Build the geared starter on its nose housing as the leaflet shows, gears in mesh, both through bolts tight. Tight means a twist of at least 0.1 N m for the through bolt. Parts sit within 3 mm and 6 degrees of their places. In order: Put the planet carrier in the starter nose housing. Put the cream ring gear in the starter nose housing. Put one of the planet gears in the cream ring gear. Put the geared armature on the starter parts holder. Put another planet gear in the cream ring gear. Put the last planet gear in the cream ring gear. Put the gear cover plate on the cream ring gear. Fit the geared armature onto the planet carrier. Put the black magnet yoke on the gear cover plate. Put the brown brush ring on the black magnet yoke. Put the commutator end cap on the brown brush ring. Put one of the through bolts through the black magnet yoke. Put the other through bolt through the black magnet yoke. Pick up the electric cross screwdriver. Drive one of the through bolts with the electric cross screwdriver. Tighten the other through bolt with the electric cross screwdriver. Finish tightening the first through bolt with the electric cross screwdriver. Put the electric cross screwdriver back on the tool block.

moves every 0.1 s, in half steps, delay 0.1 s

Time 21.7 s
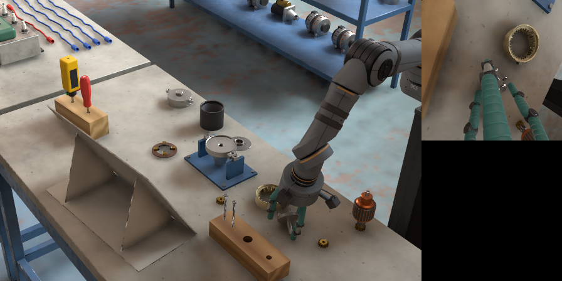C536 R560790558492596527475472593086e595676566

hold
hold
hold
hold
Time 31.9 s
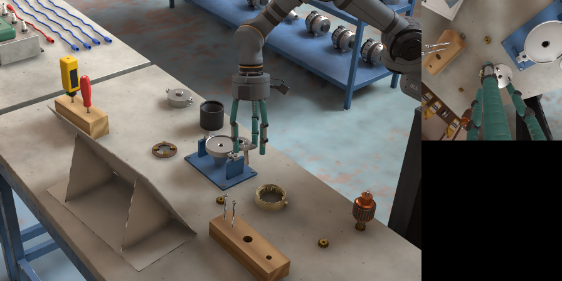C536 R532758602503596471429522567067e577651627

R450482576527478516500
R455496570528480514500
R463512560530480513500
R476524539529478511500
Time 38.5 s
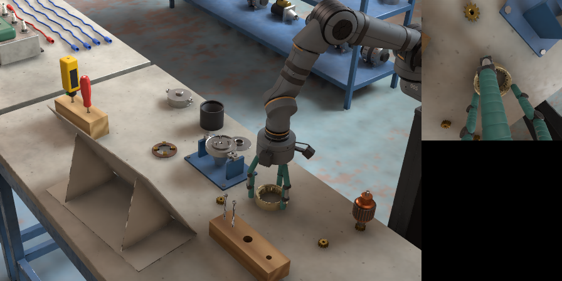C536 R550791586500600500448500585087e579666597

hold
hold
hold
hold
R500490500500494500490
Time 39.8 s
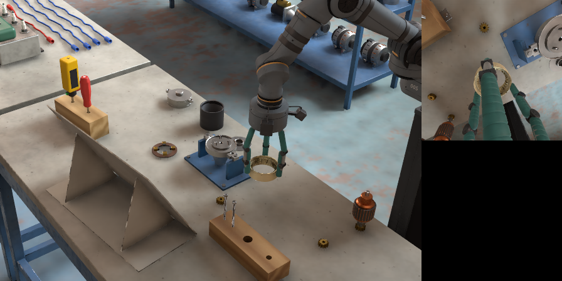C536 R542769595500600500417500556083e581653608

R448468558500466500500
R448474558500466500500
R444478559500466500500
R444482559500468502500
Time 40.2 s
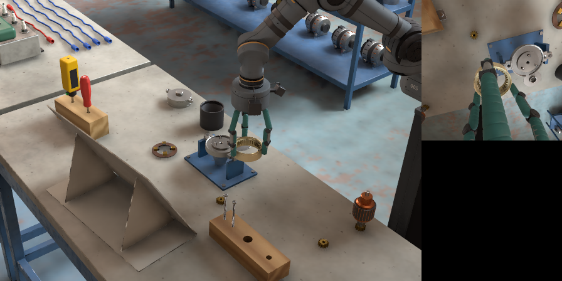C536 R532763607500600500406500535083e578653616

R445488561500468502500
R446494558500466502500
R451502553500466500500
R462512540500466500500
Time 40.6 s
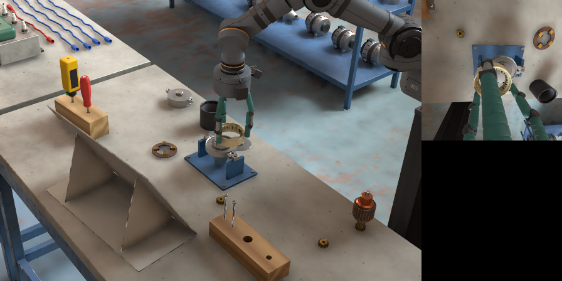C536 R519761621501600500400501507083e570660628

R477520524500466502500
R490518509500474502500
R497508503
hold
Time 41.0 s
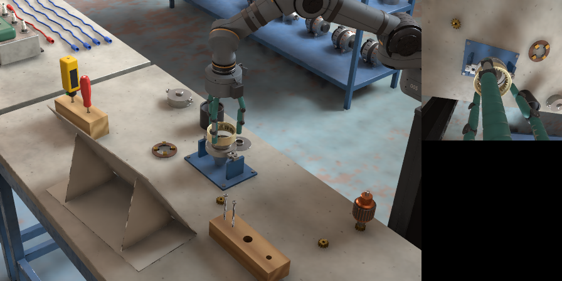C536 R516764624500600500401500489083e568665630

hold
hold
R501508498
R501516498
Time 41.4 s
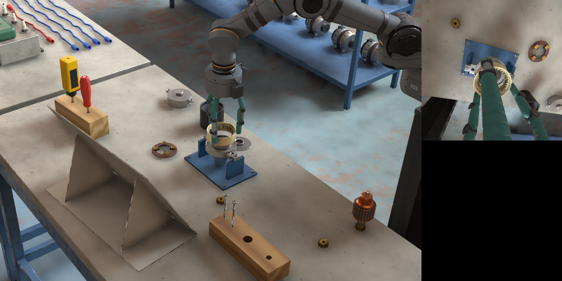C536 R516765624500600500401500489083e568665630

R500522500
R500524500
R500520500
R500514500
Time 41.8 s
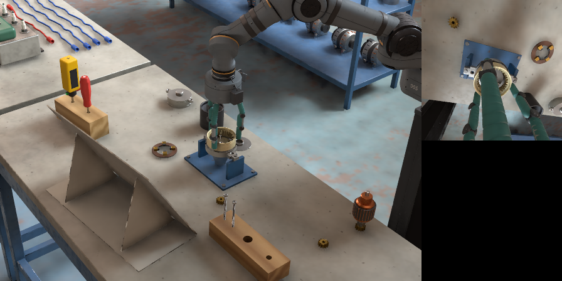C536 R516770624500600500401500489083e567667630

R500508500
hold
R500502500500500500500
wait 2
R500502500500500500511
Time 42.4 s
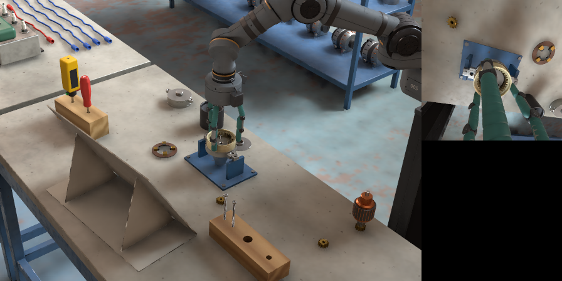C536 R516771624500600500401500489083e567668630

hold
hold
hold
R500498500
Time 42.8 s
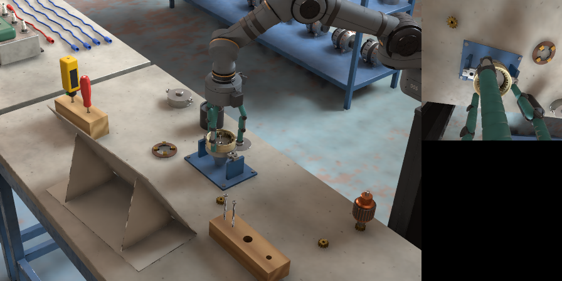C536 R516771624500600500401500489094e567668630

R500488500
R500480500
R500474500
R500472500
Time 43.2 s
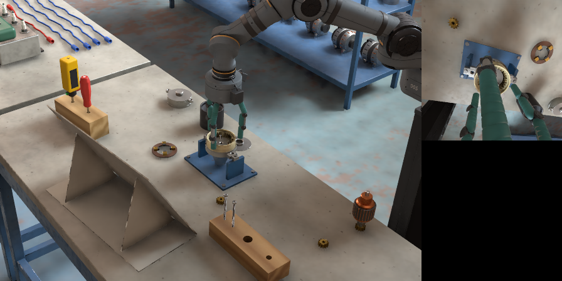C536 R516767624500600500401500489094e568666630

R500482500
hold
hold
R500482490500490502460
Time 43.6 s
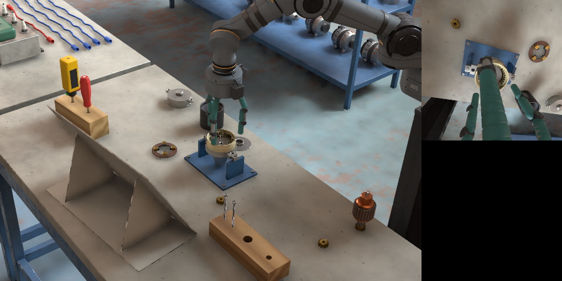C536 R516765624500600500401500489094e568664630

R498464476500480502460
R497474443502476501460
R494498415502476501460
R494520399502476501500
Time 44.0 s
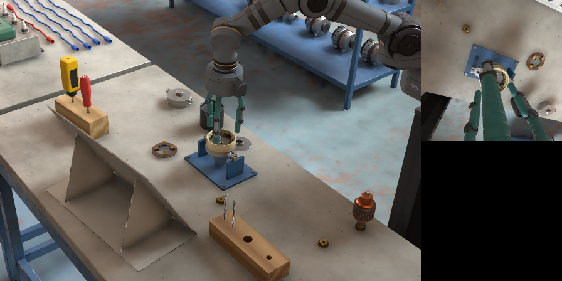C536 R515760615498600501403498475074e570662626

R495532401501476504500
R494542405501476504500
R493552413501476504500
R493568430501476504500
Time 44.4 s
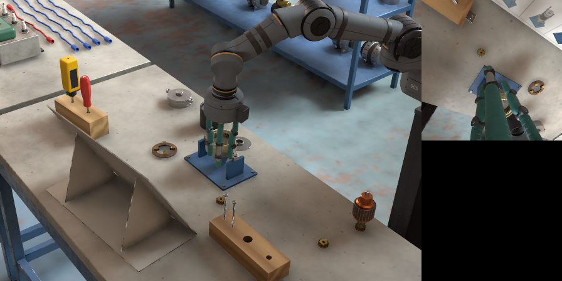C536 R514769592496600502410497456047e569676609

R494576450501476504500
R495566472501476504500
R496548491501478504500
R498526500500486502500
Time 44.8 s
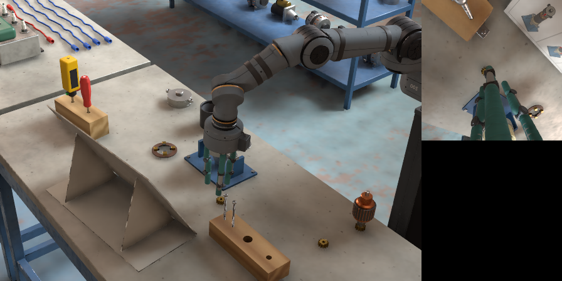C536 R513783584494600503420497440047e569688604

hold
hold
hold
R498508500
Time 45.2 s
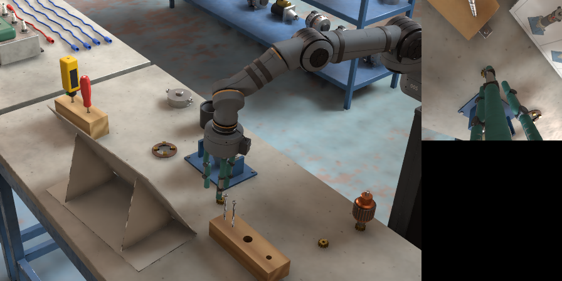C536 R513784585494600503421497439047e568688604

R498516500
R498524500
R500526500
R500526500
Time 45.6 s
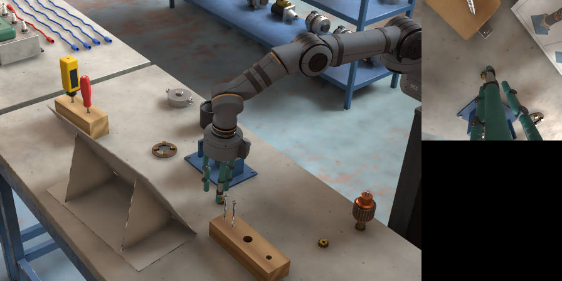C536 R513789585494600503421497439047e568693604

R500520500
R500510500
hold
hold
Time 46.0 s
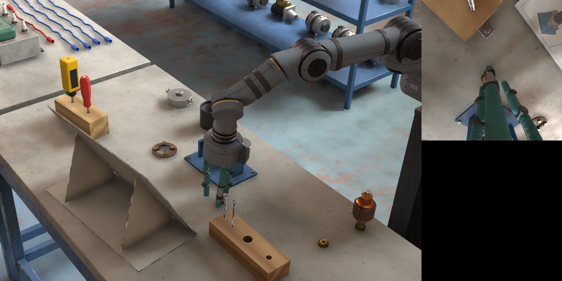C536 R513791585494600503421497439047e568695604

R500500500500500500479
hold
hold
hold
hold
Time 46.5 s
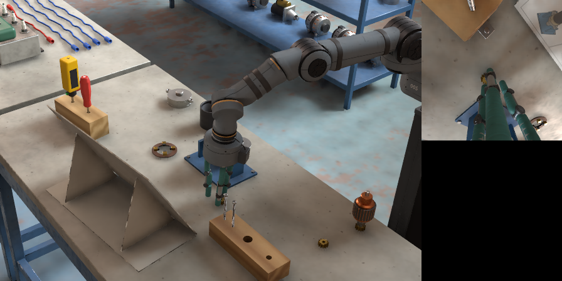C536 R513791585494600503421497439031e568695604

hold
R500496500500500500492
R500480500
R500456500500502500500
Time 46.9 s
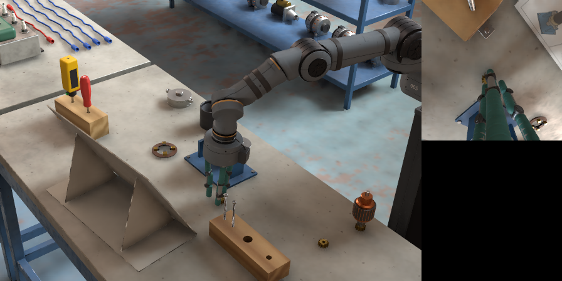C536 R513791585494600503421497439030e568693604

R501432504
R503416514500504500500
R506414532
R508422550501504498500
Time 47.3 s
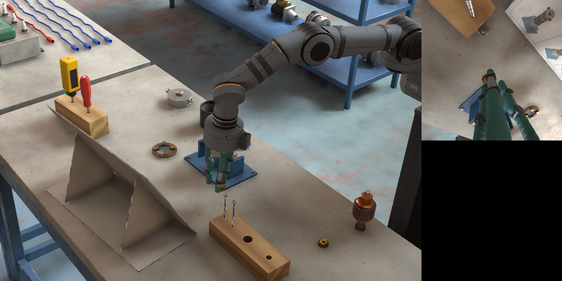C536 R513775586492600502420495441031e569677607

R511436569501504498500
R511452582501504498500
R511464590500504498500
R512476592
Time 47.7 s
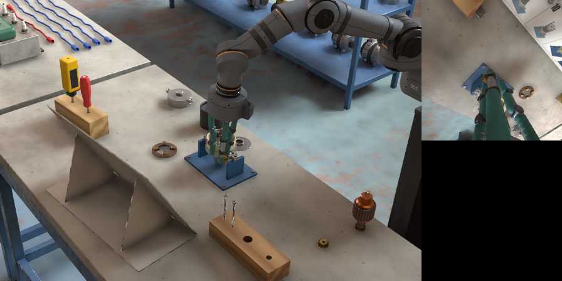C536 R515763600493600503418496442031e571665614

R511488590501504498500
R509500582501504498500
R506512560
R505518536500504500500
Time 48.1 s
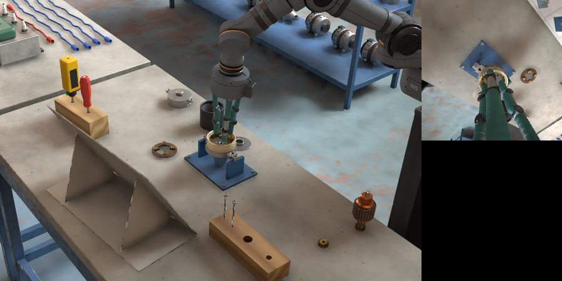C536 R517761621494600503417497445031e572658629

R504514516
R501504504
hold
hold
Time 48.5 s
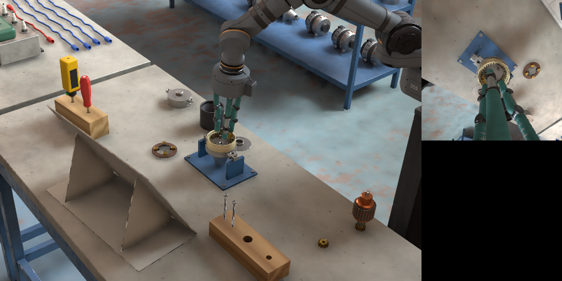C536 R518763624494600503416496446031e572658630

R502510500500506498500
R504520499499510494500
R502522500
R500520500
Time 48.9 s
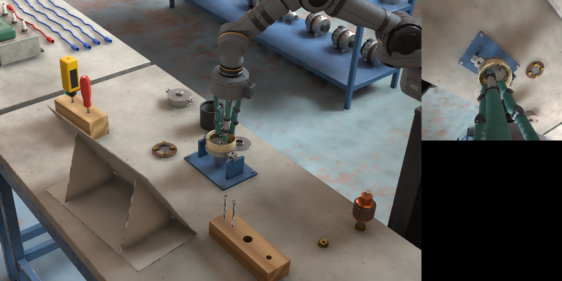C536 R518766624497600503413499450031e570661630

R498510500
R500508500
hold
hold
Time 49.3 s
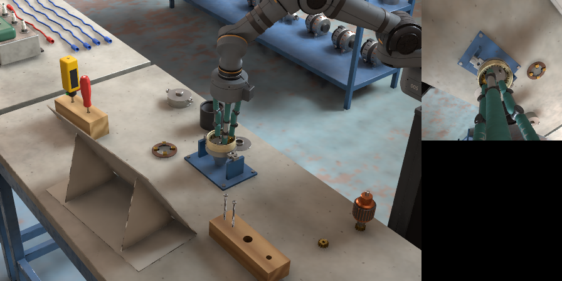C536 R518767624496600503413498450031e569661630

R500502500
R500498500500502500500
R498496500500508500500
R498498500500512500500
R500500500500510500500
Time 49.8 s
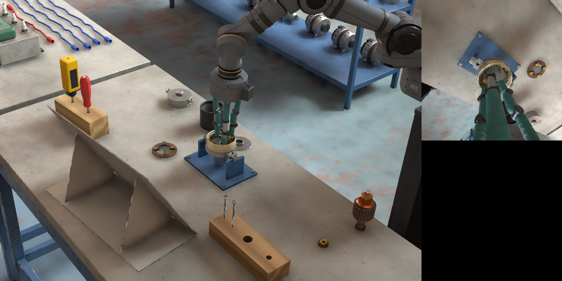C536 R518767624497600503411498455031e570662630

R500502500
R500504500
R500506500
R500506500
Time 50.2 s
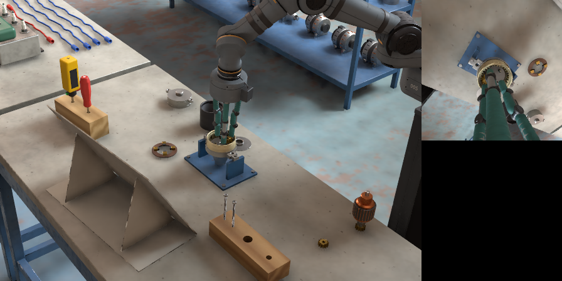C536 R518767624497600503410498456031e569662630

R500504498
hold
hold
R500500500500500500510
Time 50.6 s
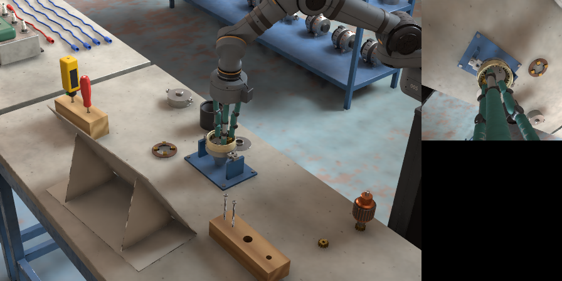C536 R518768624497600503410498456031e569662629

R500500500500500500504
hold
hold
hold
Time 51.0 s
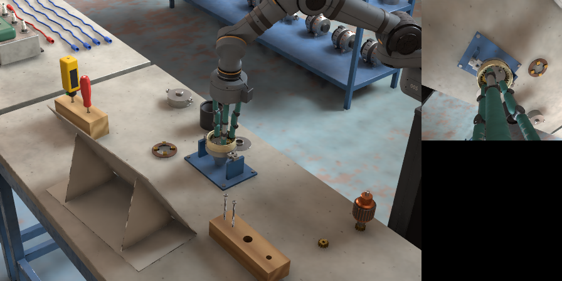C536 R518768624497600503410498456035e569662629

hold
R500500500
R500490500
R500480500
R500476500
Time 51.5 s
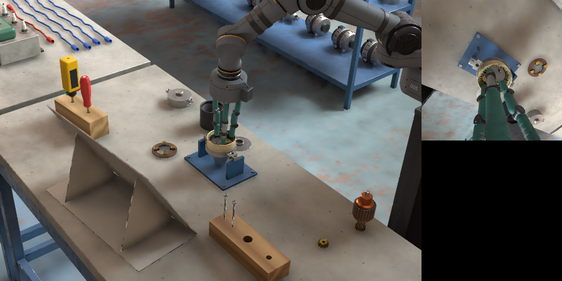C536 R518766624497600503410498456035e570661630

R500480500
R500488500
hold
hold
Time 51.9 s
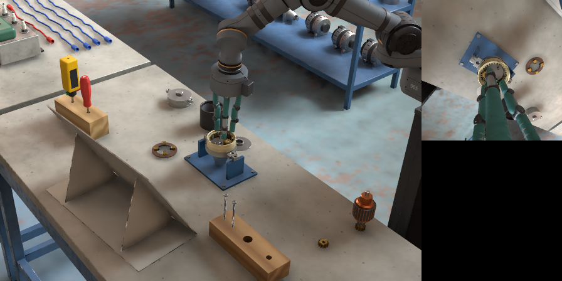C536 R518763624497600503410498456035e571659630

R520498487498510500537
R542494469499520502500
R563492454499524502500
R579490444497526503500
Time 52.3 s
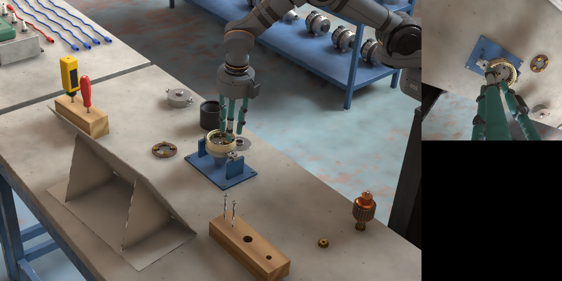C536 R526762618495600502406496467047e575653626

R584492441497526503500
R584492441496524501500
R585494443496524501500
R587494442498524500500
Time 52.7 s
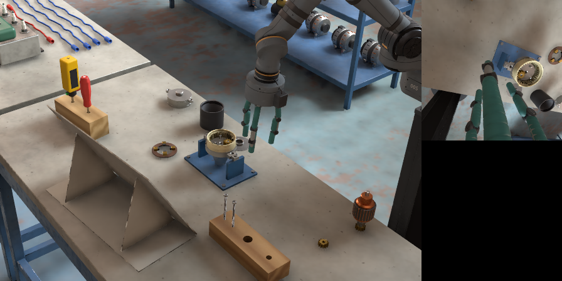C536 R544760605492600500401492486072e587642617

R586492440498524499500
R586492440496524499500
R585494443496524501500
R585496443496524501500
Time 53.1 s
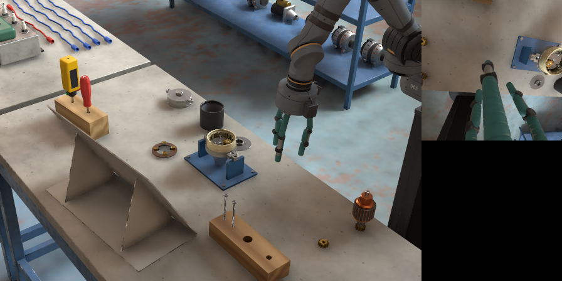C536 R563759592491600499401491504072e598636607

R584496441496526499500
R584494441496526499500
R584494441496524501500e566486449
R586496440496524501500e570488448
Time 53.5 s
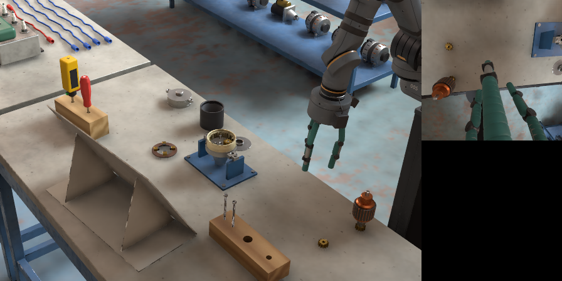C536 R581757579489599497403490523072e612632597

R586496440496524501500e569490453
R582496441494524501500e569492454
R579498444494524501500
R574502449496524499500
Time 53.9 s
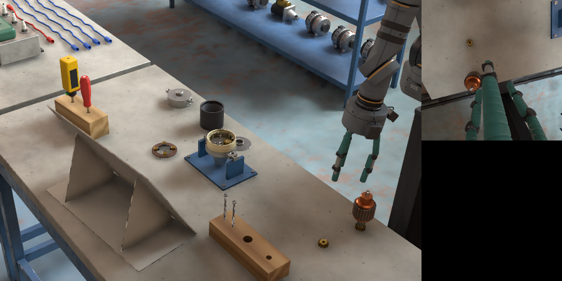C536 R599757566487599495409491541072e627630587

R559508461496524499500
R536512477496522501500
R516508490496514501500
R505502497
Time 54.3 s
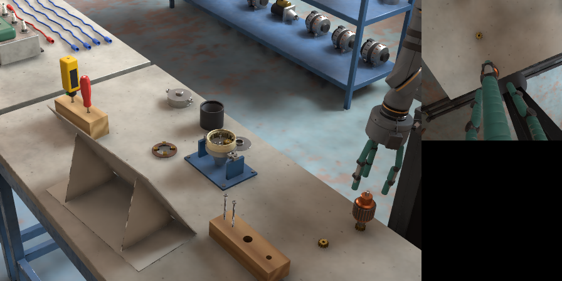C536 R608758560486599494417492555072e635631581

R500500500
hold
hold
hold
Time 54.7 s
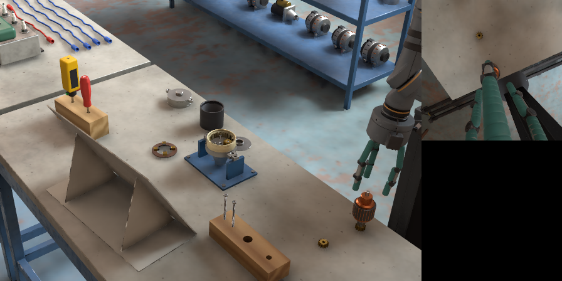C536 R608758560486599494417492555072e635631581

R498512500500530500500
R498526499501558498500
R501538498502566500500
R500546498500558502500
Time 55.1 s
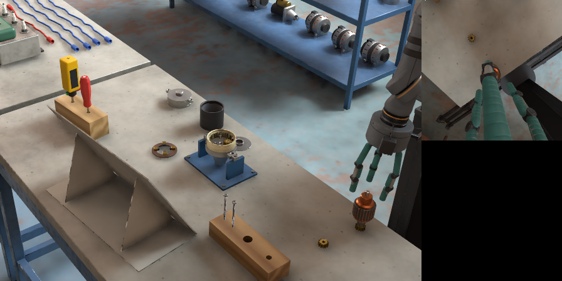C536 R608764559486599499439493579072e636636576

R500550502500534502500
R498548500
R498542500500502502500
R500530500
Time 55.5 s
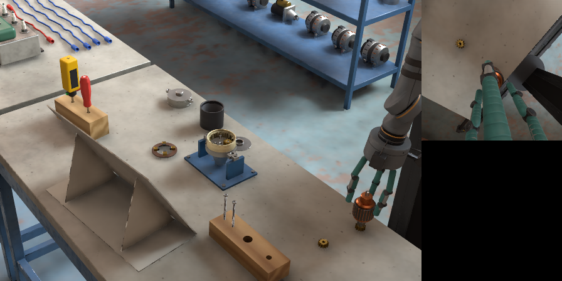C536 R608774560486599501453492588072e635646572

R502514500
R500502498
hold
hold
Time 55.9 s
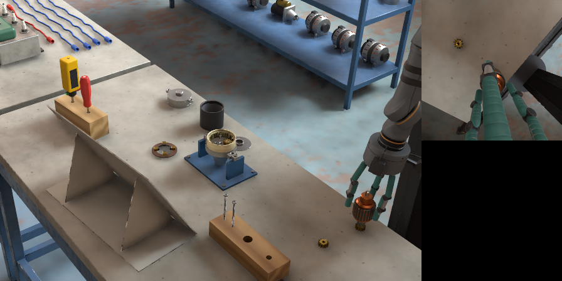C536 R608776559485599501453492588072e636648571

R500500500500500500475
hold
hold
hold
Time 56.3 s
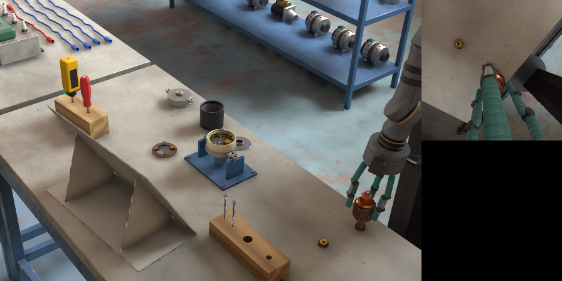C536 R608776559485599501453492588061e636648571

hold
hold
hold
hold
